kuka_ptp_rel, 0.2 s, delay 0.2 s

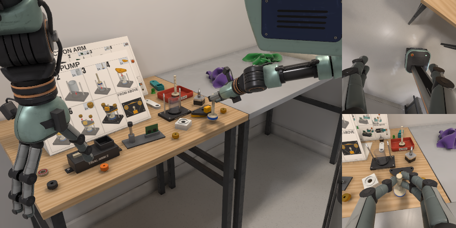R joints -39 15 114 -42 -37 160, 364 -392 107, 72 -41 -56, -50 -87 0, 6, tips 0 -12 145, 12 11 147, -12 11 147. L joints -40 133 125 -84 34 -41, 376 356 265, 0 0 -100, 0 -100 0, 126, tips 0 75 145, 12 -74 147, -12 -74 147. Torso joints 862. Base. Camera 4 639 586, 42 -79 -45, -89 -45 -5

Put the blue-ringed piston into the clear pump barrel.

R: PTP_REL {A1 0.81, A2 2.80, A3 2.80, A4 4.28, A5 -2.90, A6 -2.64}
R: GRIP(0.0)
L: PTP_REL {A1 -0.09, A2 0.14, A3 -0.12, A4 0.22, A5 -0.11, A6 -0.16}
